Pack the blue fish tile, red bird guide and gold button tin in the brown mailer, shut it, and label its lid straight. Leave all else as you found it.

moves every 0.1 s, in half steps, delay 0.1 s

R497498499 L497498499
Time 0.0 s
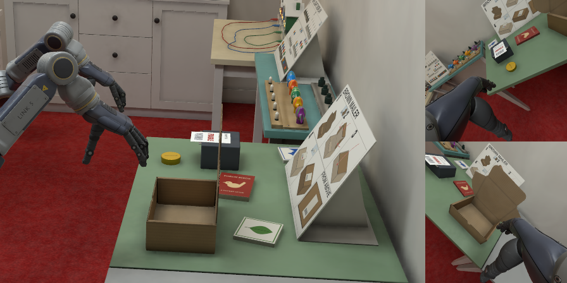C522 R456652599500600500598500520096t515488623i521606624m504606625r487607622l472604602e391648545 L429672733500600500402500481096t515512623i521394624m504394625r487393622l472396602e351670758

Lt500501499i500498499
Lt500508497i500491496m500495498r500498499
Lt499515492i500484491m500490494r500492495l499495497
R498500501 L498500501t501520487i500479485m500482487r500485490l499489492
Lt501516487i500484488m500482486r500483488l498483485
Lt499509491i500490490l499487488
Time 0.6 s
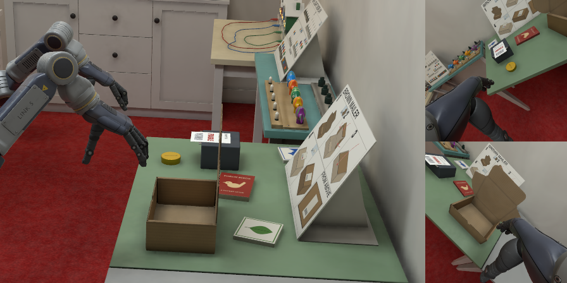C522 R456652599500600500598500520096t515488623i521606624m504606625r487607622l472604602e391648545 L429672733500600500402500481096t515527616i521380617m504383619r487385617l471390599e351670758

Lt499504496m500493495r500492494
Lt499501498i500498497r500494495l499496495
Ll499497496
Rt500499499i500502499 Lt500500499
Rt500492497i500509496m500505498r500503499
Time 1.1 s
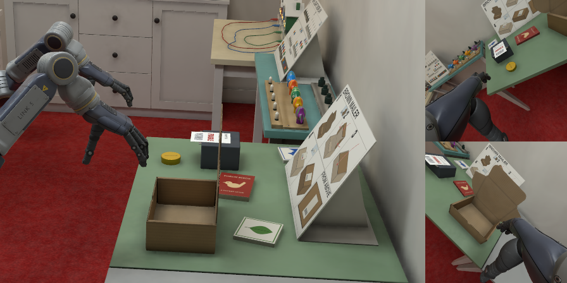C522 R456652599500600500598500520096t515488623i521606624m504606625r487607622l472604602e391648545 L429672733500600500402500481096t515536606i521371607m504370608r487369605l470377586e351670758

Rt498485492i500517490m500512493r500509495l499505497
Rt500481488i500520487m500520487r500515490l499511492
Rt500484488i500517487m500514489r500516488l498517485
Rt499490491i500510490m500510491l499513488
Rt500496495i500505494m500506494r500508493
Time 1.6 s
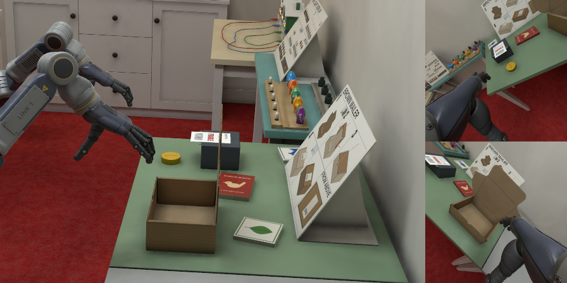C522 R456652599500600500598500520096t515468612i521625613m504624614r487621612l471615594e391648545 L429672733500600500402500481096t515536606i521371607m504370608r487369604l470377586e351670758

Rr500506495l499504495
Rt501501500i500498501m500500501r500502499l500501498 Lt500499501i500500501m500501501r500501501l501500500
R497494513t501508507i500489509m500490509r500491508l502495505 L512492496t500496505i500505504m500506504r500505505l502505506
R496486536500496500500t500510509i500498502m500499501r500495505l501498502 L530482493t500496505m500506504
R496478558500494500500t500512508i500494503m500497500r500495504l500499501 L553472489i500505505m500505505r500506505
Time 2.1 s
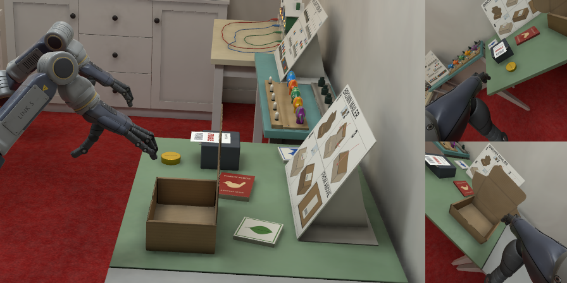C522 R456652600500600500598500520096t515466609i521626610m504627612r487627608l471620590e392647546 L430672733500600500402500481096t515535608i521372608m504371610r487370606l470378588e352669758

R496472579500492500500t500501501i500495504m500494504r500496503l500498502 L570464484t500497503i500504504m500504504r500506504
R495470590499492498500t500498499i500496504m500496504e545464549 L581458483t500497502i500504504m500504503
R494468593500492500500t500498499i500497503m500497504r500497502l500499501e543462552 L583456482t500496502
R493466591500490500500t500501500m500498502e542462559 L585454481t500498501i500502501m500501500
R493466591500490500500t500503502i500496502m500498501e538464561 L585454481t500496503i500505502m500502501
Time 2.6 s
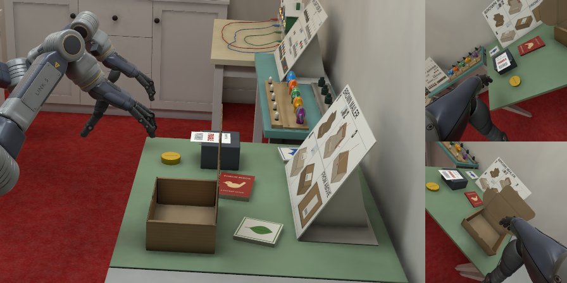C522 R456645621499600500596501527096t515473615i521619616m504621616r487620614l472615594e403639557 L450662729499600500402499481096t515529613i521379615m504379616r487378612l472382591e368656753

R494468593502492499500t500515506i500491504m500494502e534464566 L582456480t500499501i500501500m500500501e555438458
R494466593502492499500t500501501i500501500m500499501 L580456481t500497501i500502501m500501501
R493468591499490498500i500503498 L567462486t500501499i500498499m500499500
R491472588500490500500 L551474489
R494472575502492499500t500497498i500501499 L529482496
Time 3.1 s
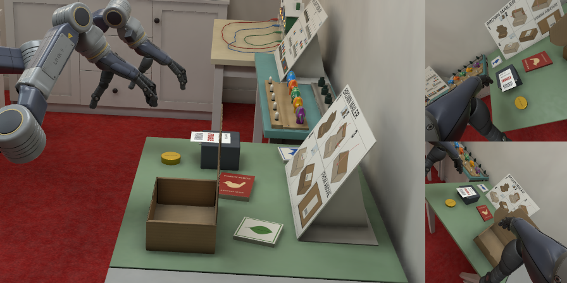C522 R455636646499600500594501535096t515478618i521617618m504618619r487619614l472615594e412629575 L472651723499600500402499481096t515525615i521382616m504380617r487379612l472382591e383640741

R494480557 L511492499
R495488534501498497500
R497494513
hold
hold
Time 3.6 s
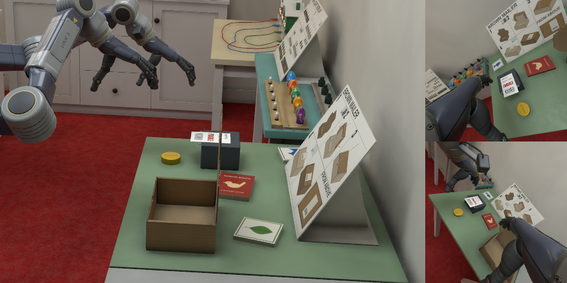C522 R454632660500600500592500539096t515476616i521618617m504618619r487619614l472615594e414625586 L476649723500600500402500481096t515527614i521380615m504379616r487379612l472382591e385636738

hold
hold
R496498500
R495498498 L495498498
hold
hold
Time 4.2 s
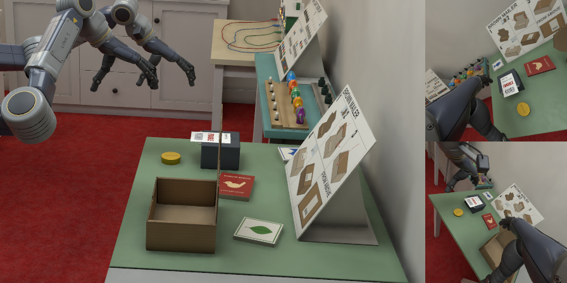C522 R454632660500600500592500539096t515476616i521618617m504618619r487619614l472615594e414625586 L476649723500600500402500481096t515527614i521380615m504379616r487379612l472382591e385636738

R497498499
B502501499
B508505497
B516510494
B524515490
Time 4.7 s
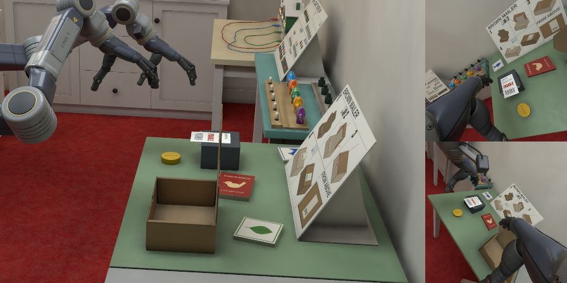C522 R455631660501600501592499538096t515476616i521618617m504618619r487619614l472615594e415625587 L478648723500600500402500481096t515527614i521380615m504379616r487379612l472382591e386637739

B531520487
B538524485
B543527483
B547529481
B551531480
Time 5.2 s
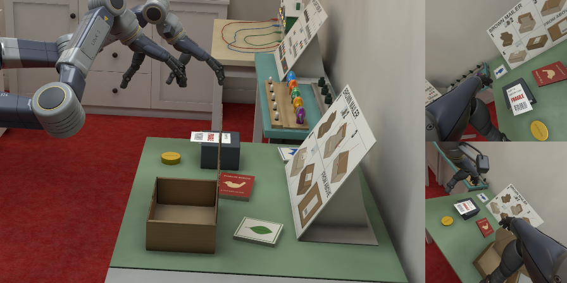C522 R473632668500600500594500533096t515476616i521618617m504618619r487619614l472615594e427625596 L499649730500600500401500487096t515527614i521380615m504379616r487379612l472382591e407636749

B553533479
B554533478
B554533478
B552532479
B549530480
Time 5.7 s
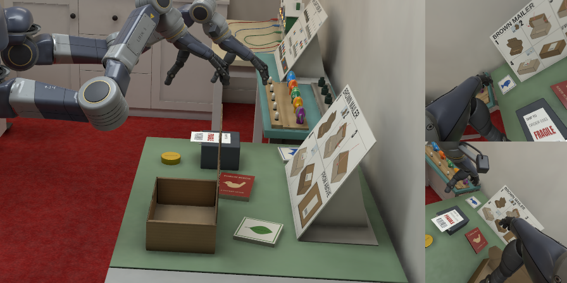C522 R500632677500600500597500525096t515476616i521618617m504618619r487619614l472615594e448625609 L531649737500600500400500495096t515527614i521380615m504379616r487379612l472382591e440636763

B545528482
B540525484
B534521486
B527517489
B520513492
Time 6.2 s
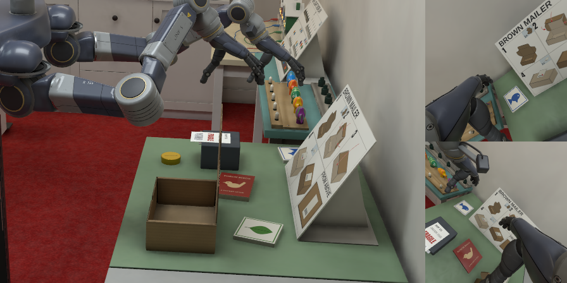C522 R521632683500600500598500519096t515476616i521618617m504618619r487619614l472615594e466625618 L556649741500600500400500501096t515527614i521380615m504379616r487379612l472382591e468637773

R494498497500500500500 B512508495
L495496498
hold
hold
hold
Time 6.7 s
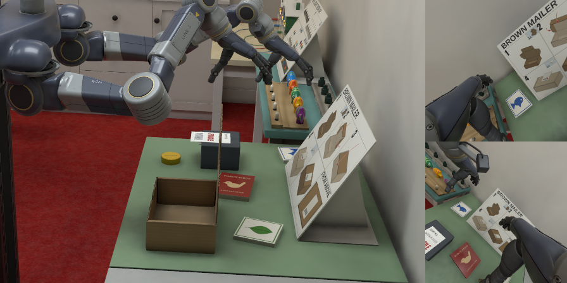C522 R525631684500600500598500518096t515476616i521618617m504618619r487619614l472615594e470624621 L560649741500600500400500502096t515527614i521380615m504379616r487379612l472382591e475637776

hold
hold
hold
hold
hold
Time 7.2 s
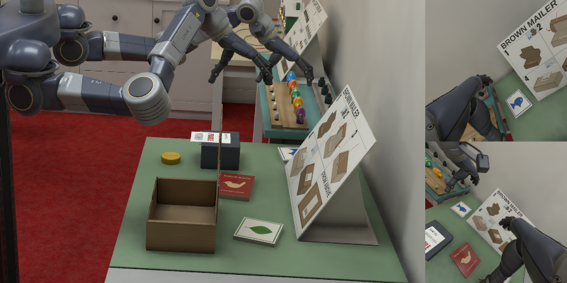C522 R525632684500600500598500518096t515476616i521618617m504618619r487619614l472615594e470625621 L561649741500600500400500502096t515527614i521380615m504379616r487379612l472382591e475636775

Le498482510
Le495468521
Re501502502 Le493462522
L497498499e490460521
Le492458515
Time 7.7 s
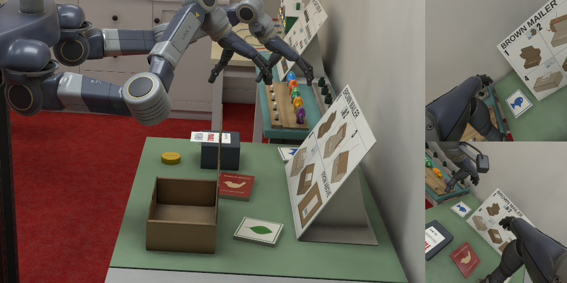C522 R525632684500600500598500518096t515476616i521618617m504618619r487619614l472615594e470625621 L561649741500600500400500502096t515527614i521380615m504379616r487379612l472382591e474631779

Le489456514
Le491458509
Le491456505
Le492464502
hold
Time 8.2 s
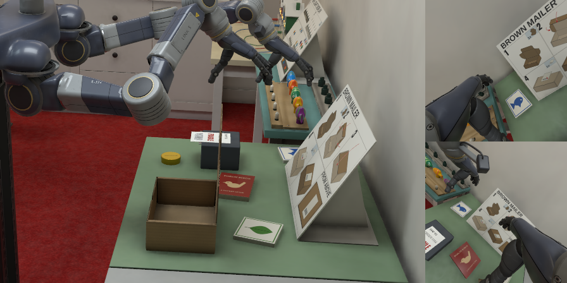C522 R525632684500600500598500518096t515476616i521618617m504618619r487619614l472615594e471625621 L561649741500600500400500502096t515527614i521380615m504379616r487379612l472382591e471619783

hold
hold
R498524501497504499500 L504520500500498500500
R498550501496510500500 L515542499500496500500
R500574500495514498500 L527562500500494500500
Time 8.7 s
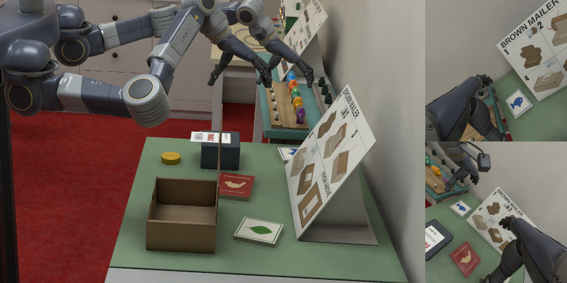C522 R525635684500600499599500516096t515476616i521618617m504618619r487619614l472615594e471626621 L562652741500600500400500501096t515527614i521380615m504379616r487379612l472382591e470617784

R503590501493516499500e500540496 L533574499501492497500
R501598502493518499500e500542496 L535582498501492497500e515538472
R500598500493518499500e500544504 L533582499499492498500e515536468
R498598501492518497500e500546509 L527582500499492498500e513540469
R499600503490518498500e501544515 L518582500501492497500e510542472
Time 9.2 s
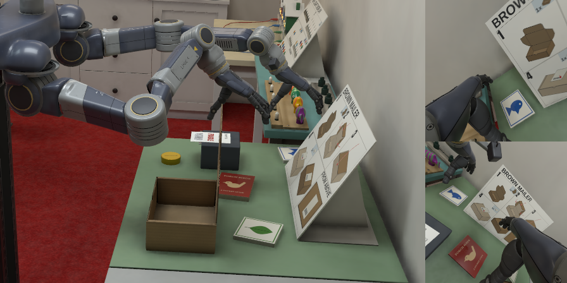C522 R526661684500600492600500500096t515476616i521618617m504618619r487619614l472615594e471637620 L571673741500600500400500494096t515527614i521380615m504379616r487379612l472382591e474627777

R499598503491518500500e500544518 L512566501501494497500
R500592500493518499500e499540516 L507546501501496497500
R500574500495514498500e498534514 L502522499
R498552501495510498500e500522513 L497504499
R497526499
